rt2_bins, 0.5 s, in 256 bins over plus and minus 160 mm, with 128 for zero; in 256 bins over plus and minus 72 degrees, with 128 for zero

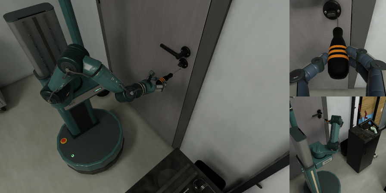R 408 339 950, -5 94 -33, 100 4 -4, 23, tips 0 -19 122, 10 18 123, -10 19 123. Camera 839 -127 1594, -49 41 -77, 64 76 0

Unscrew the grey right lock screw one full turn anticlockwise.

0 129 137 129 128 128 128 235 128 128 129 128 128 128 128 127 127
